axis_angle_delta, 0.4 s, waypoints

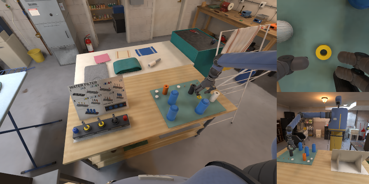R 738 -707 67, 0 0 -100, 1 100 0, 48, tips 0 -36 159, 15 35 160, -15 34 160. Head -9 48. Camera 135 -23 878, 66 -10 -74, -16 -99 -1

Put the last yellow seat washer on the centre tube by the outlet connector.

position: 0.1 0.2 -5.3; gripper: 4.8; thumb: 0.0 0.0 0.0; index: 0.0 0.0 0.0; middle: 0.0 0.0 0.0
head: 0.1 -0.1
